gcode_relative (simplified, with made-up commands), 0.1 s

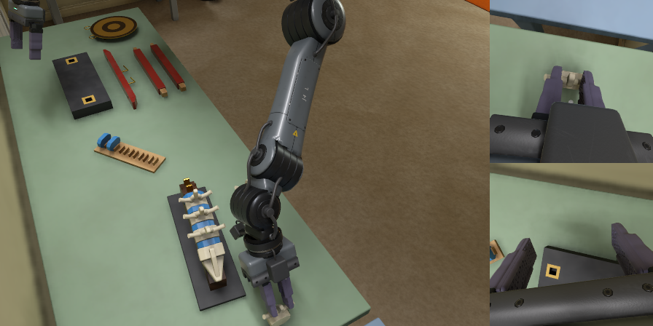R 302 -362 210, 41 0 -91, -16 -98 -7, 94. L 521 562 71, 26 43 -86, 85 -52 0, 24. Base. Camera 849 683 809, -59 -36 -72, -52 85 0

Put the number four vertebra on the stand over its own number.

T2 G91 G1 X-0.3 Y0.3 Z0.0 A0.0 B0.0 C0.0 S0.4
